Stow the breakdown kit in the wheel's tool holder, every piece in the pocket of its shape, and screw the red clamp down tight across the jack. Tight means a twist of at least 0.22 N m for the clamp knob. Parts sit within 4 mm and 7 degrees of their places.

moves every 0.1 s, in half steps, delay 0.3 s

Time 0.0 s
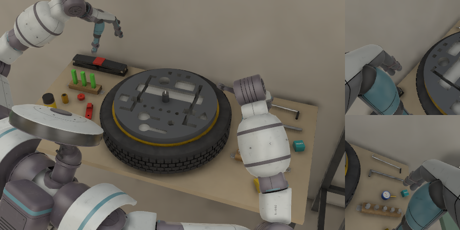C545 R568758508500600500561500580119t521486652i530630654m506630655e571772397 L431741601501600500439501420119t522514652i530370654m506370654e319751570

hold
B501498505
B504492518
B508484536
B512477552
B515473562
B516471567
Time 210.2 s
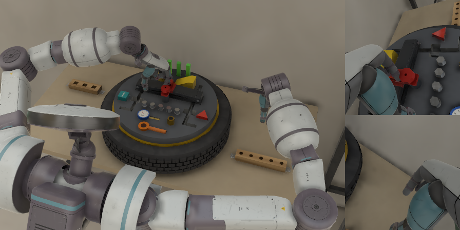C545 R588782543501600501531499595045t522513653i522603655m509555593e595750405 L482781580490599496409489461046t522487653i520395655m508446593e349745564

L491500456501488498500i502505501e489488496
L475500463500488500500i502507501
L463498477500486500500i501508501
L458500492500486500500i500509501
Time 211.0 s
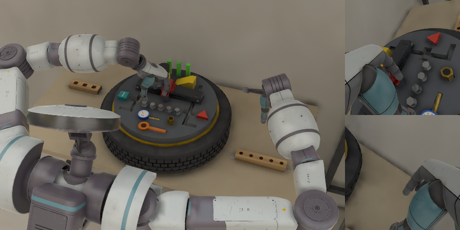C545 R588782542501600501531499595045t522513653i522603655m509555593e595750405 L479781566492600495417490445045t522487653i523399655m508446593e347741563

L524502539500486500500i498495500e525488505
L537502528500486500500i498492500e542486508
L546502512500486500500i499491500
L549502495500486500500i499492499
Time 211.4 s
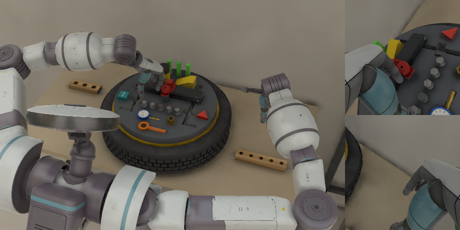C545 R588781543501600501531499595045t522513653i522603655m509555593e595750405 L476781574492599493423490437042t522487653i521405655m508446593e344742563

L547502478502488501500i500495499
L536498465502488501500
L525498457500488500500i501502500
L508498454500488500500i502505501e519480499
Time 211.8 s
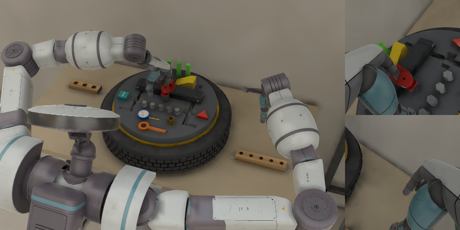C545 R588782543501600501531499595045t522513653i522603655m509555593e595751406 L484781576493599492431490428047t522487653i520393654m508446593e353740564

L492498457500488500500i502507501
L475498463500486500500i501509501
L463500477500486500500i500510500
L456500496500486500500i499508500
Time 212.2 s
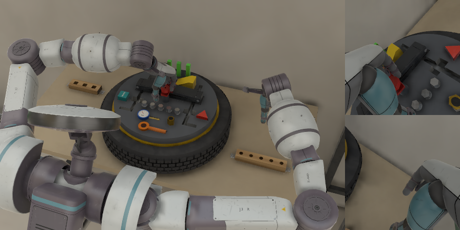C545 R588782543501600501531499595045t522513653i522603655m509555593e595751405 L488781567494599492438490423049t522487653i521389654m508446593e360737565

L459500516499484502500
L471502532499484502500i498500500
L488502541499486502500i498497500
L507502545499486502500i498495500e511496501
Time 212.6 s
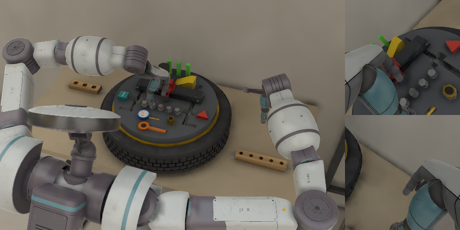C545 R588781542501600501531499595045t522513653i522603655m509555593e595751405 L481781563495600492445491417043t522487653i523402655m508446593e355736564

L524502539500486500500i499494500e529488502
L538502526500486500500i499492500e545490505
L546502512500486500500i500493500
L549500498500486500500i500495500
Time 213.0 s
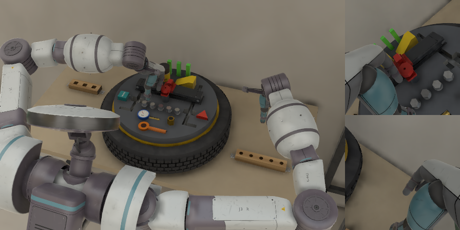C545 R588781543501600501531499595045t522513653i522603655m509555593e595750405 L479781571496599491454490412043t522487653i521403655m508446593e353736564

L547500483502488501500
L538498469502488501500i501502500
L525500459500488500500i502504500
L510500455500488500500i502506500e522486498
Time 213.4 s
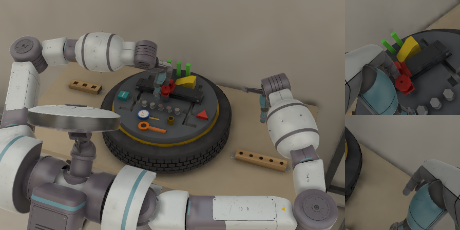C545 R588782543501600501531499595045t522513653i522603655m509555593e595751405 L488781573497599490464489407048t522487653i520392654m508446593e363734565

L492500454500488500500i502508500e509482496
L475498463500486500500i500509500
L463500477500486500500i499509500
L457500499499484502500
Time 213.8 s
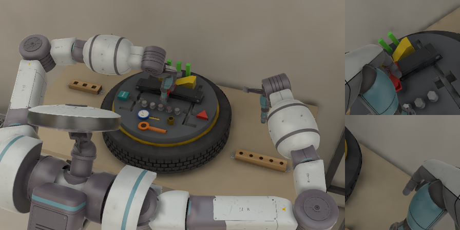C545 R588782543501600501531499595045t522513653i522603655m509555593e595750405 L493781566498600490472490404048t522487653i522391654m508446593e371732565

L460502518499484502500i497501500
L470502524497488501500i498498500
Li498494500
L497502505499498502500i500495500
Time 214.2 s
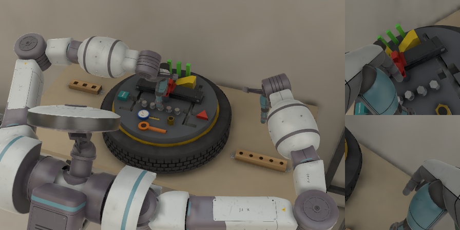C545 R588781543501600501531499595045t522513653i522603655m509555593e595750405 L485781562499600490482490402042t522487653i523403654m508446593e368730564

hold
Li500495500
L502492501t500496500i501503500
L502476504t500492500i501505500
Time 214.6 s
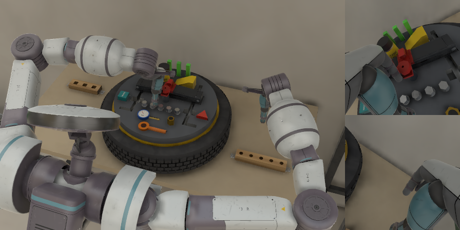C545 R588782543501600501531499595045t522513653i522603655m509555593e595750405 L482781565499599490486490402044t522487653i521400654m508446593e365731564

L507470511503500499500t500489500
L514480524505500498500t500495500i500505500e512482495
L521494535508500498500t500497500i500504500
L525500542510500499500t500497500i500504500
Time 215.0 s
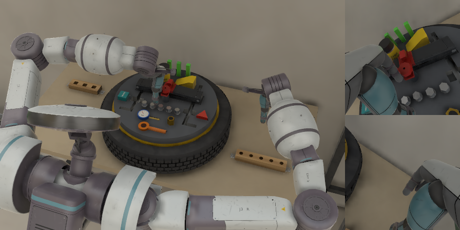C545 R588782543501600501531499595045t522513653i522603655m509555593e595750405 L483778565499599490486490402037t522482653i522403654m508446593e365730564

L524504543510498499500t499500500i500501500
L523508541510498499500t500494500i500506500m500500498
L519516531510500499500t500499500i500501500m500500501
L511528518t500496500i500504500m500500499
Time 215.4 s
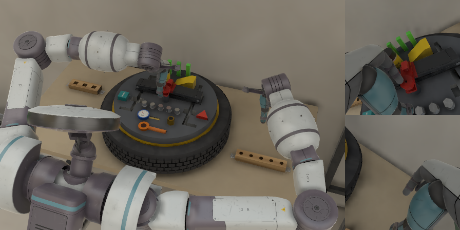C545 R588782543501600501531499595045t522513653i522603655m509555593e595751405 L487777573500600496486496401030t522477653i522407654m508446593e368728564

L503530506t500501500i500499500m500500501
L500518500e499506502
Le498496499
hold
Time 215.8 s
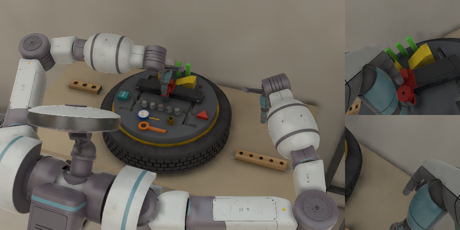C545 R588782543501600501531499595045t522513653i522603655m509555593e595751405 L490781578500600500486500401025t521474653i522410654m509446592e371730564

hold
Lt500497500i500502500
Lt500495500i500504500
hold
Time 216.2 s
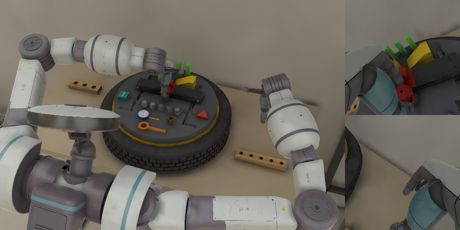C545 R588782543501600501531499595045t522513653i522603655m509555593e595750405 L490782578500600501486501401027t521475653i522409654m509446593e371731565

L500500500t500496500i500504500
Lt500496500i501504500
Li501504500
Lt500496500i501504500
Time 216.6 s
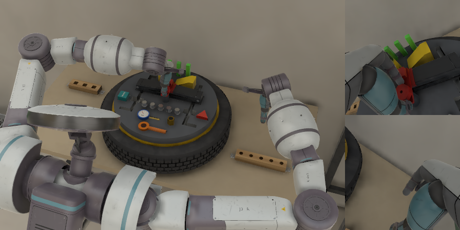C545 R588782543501600501531499595045t522513653i522603655m509555593e595750405 L490782578500600501486501401021t521471653i522412654m509446593e371731565

Lt500500499i499500500
Lt501490498i501509498m500500498
Lt502478494i503521494m500501496
Lt503469490i505530490
Li505528490m500500496
L500500500500508500500t503469490i505529490m500500496
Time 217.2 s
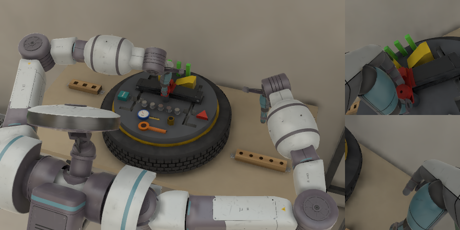C545 R588782543501600501531499595045t522513653i522603655m509555593e595750405 L490782578500600501486501401016t522468653i523416654m509446592e371731565

L500500500500526500500t503470490m500500496
L500500500500540500500m500500496
L500500500498546499500m500500496e454514499
L500500500498548499500
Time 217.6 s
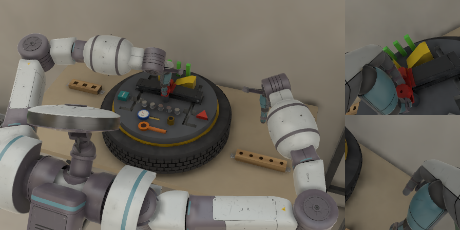C545 R588782543501600501531499595045t522513653i522603655m509555593e595750405 L490782578500600501482501402014t522466653i524417654m509446586e370731565

L500500500500548500500m500500496
L502500501501548498500
L502500501499548497500e464518498
L502500501498548499500m500498499
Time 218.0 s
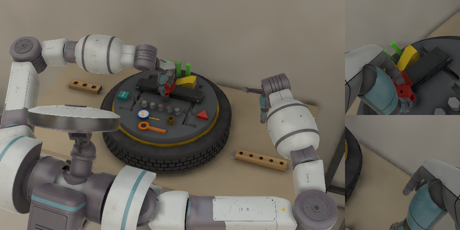C545 R588782543501600501531499595045t522513653i522603655m509555593e595751405 L490782578500600501451501413014t522466653i524417654m509446582e362734565

L502500501498546499500
L502500501498542499500
L503500499498530499500
L503500499498520499500
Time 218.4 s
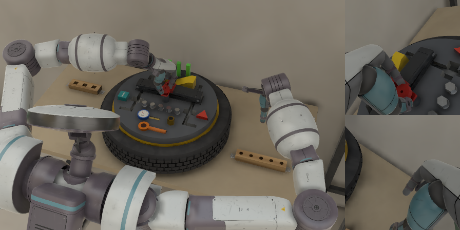C545 R588781543501600501531499595045t522513653i522603655m509555593e595751405 L490782578500600501425501434014t524466653i524418654m509445579e355738564

L503500499498516499500
L501500498500496500500t497470490
L501500498
hold
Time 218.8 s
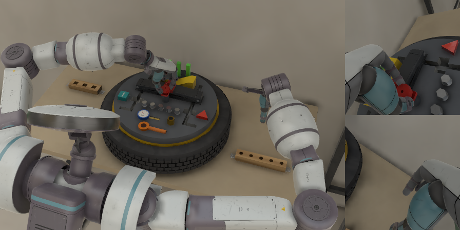C545 R588781543501600501531499595045t522513653i522603655m509555593e595751405 L490782579500600501414501450015t526467653i523418654m509444579e352742565

hold
hold
L503500499500510500500
L503500499500516500500
L502500501500514500500t497470490
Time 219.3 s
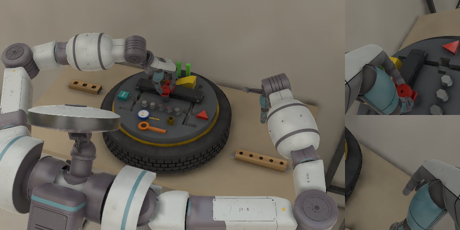C545 R588782543501600501531499595045t522513653i522603655m509555593e595751405 L490782579500600501415501447015t525466653i523418654m509444579e352742565

hold
hold
Lt496477493i503522493
Lt498492498i501508498
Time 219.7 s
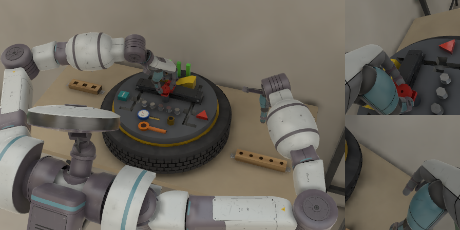C545 R588781543501600501531499595045t522513653i522603655m509555593e595751405 L490782579500600501412501453015t526466653i523418654m509444579e352743565

Lt500501500i501500500
Li500499500
hold
Lt499500500i500499500
L500500500t500502500i500497500
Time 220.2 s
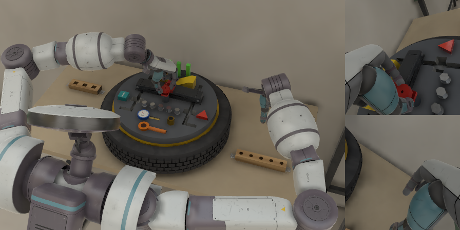C545 R588782543501600501531499595045t522513653i522603655m509555593e595751405 L490782579500600501411501454018t526469653i523417654m509444579e352743565

Lt498506500i499493500m500501504
Lt496507500m500500507
Lt496504500i499497500m500500507
L500496500m500500507
L500478500m500501506
L498454499m500500503e500470496
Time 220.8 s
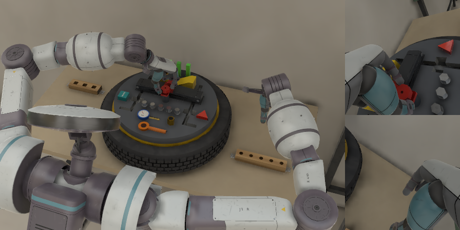C545 R588782543501600501531499595045t522513653i522603655m509555593e595751405 L490782579500600501411501454026t524474653i522410654m509445583e352743565

L495426502m500500503
L483414506t500502500i500498500
L448440514t499505500i499494500m500500502
L413482524t499508500i499491500e423504482
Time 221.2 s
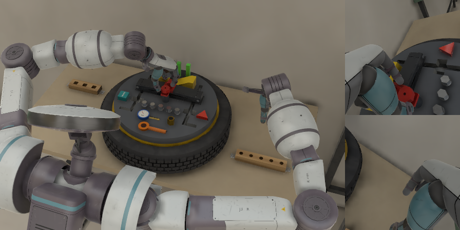C545 R588782543501600501531499595045t522513653i522603655m509555593e595751405 L490778579500600501411501454027t522475653i522410654m509445590e352741564

L393506531t500510500i500489500m500500501e404514475
L391508530t500508500e406518474
L394508529i500496500e409522469
L396508529e411522466
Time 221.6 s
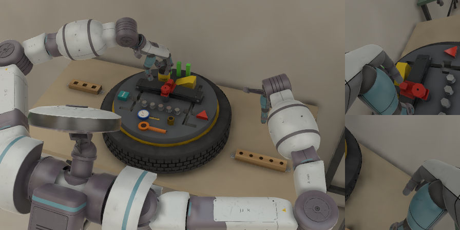C545 R588782543501600501531499595045t522513653i522603655m509555593e595751405 L481766581500600501411501454034t521480653i521404655m509445592e344737562

L395508530e418518463
L395508530
L394506532499498502500
L394510529
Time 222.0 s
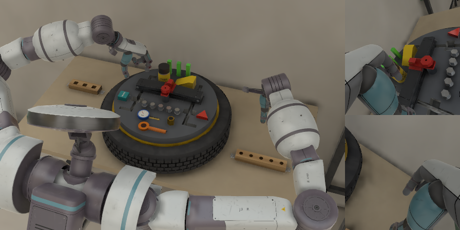C545 R588782543501600501531499595045t522513653i522603655m509555593e595751405 L458767588501600502411502454046t521487653i521397655m509445593e324741555

Re498500499 L395506530e432516454
L395508530e436516455
L395508530e438512451
Re501502498 L394506529
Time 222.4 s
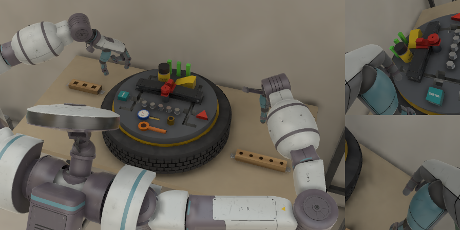C545 R588782543501600501531499595045t522513653i522603655m509555593e595750405 L436769594501600501411501454046t521487653i521397655m509445593e308746547

L394504529
L395514528497500501500e450514454
L403516530
L412532526
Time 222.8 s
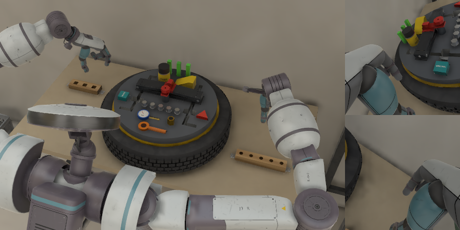C545 R588781543501600501531498595045t522513653i522603655m509555593e595749405 L414770601501600502411501454046t521487653i521397655m509445593e294749536

L440546517
L473548508
L495532502
hold
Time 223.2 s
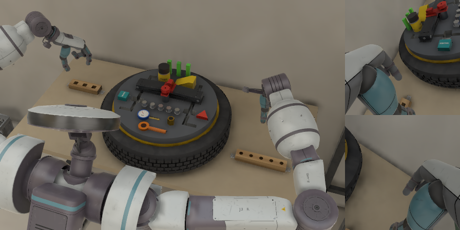C545 R588781543501600501531499595045t522513653i522603655m509555593e595750405 L393775606501600501411501454046t521487653i521397655m509445593e285753527

hold
hold
hold
hold
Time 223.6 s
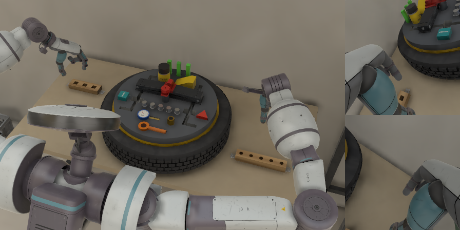C545 R588782543501600501531499595045t522513653i522603655m509555593e595750405 L389781607501600500411501454046t521487653i521397655m509445593e283755525

hold
L500500500
hold
hold
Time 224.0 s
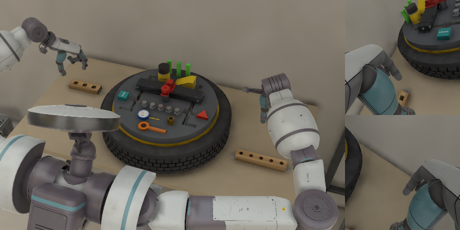C545 R588782543501600501531499595045t522513653i522603655m509555593e595750405 L389781607500600500411501454046t521487653i521397655m509445593e283755525

hold
hold
hold
hold
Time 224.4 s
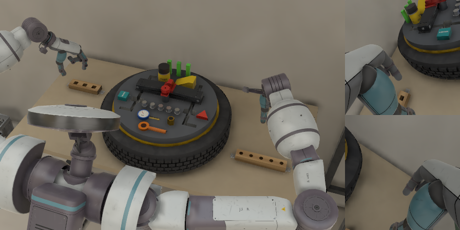C545 R588782543501600501531499595045t522513653i522603655m509555593e595750405 L389781607500600500411501454046t521487653i521397655m509445593e283755525

done
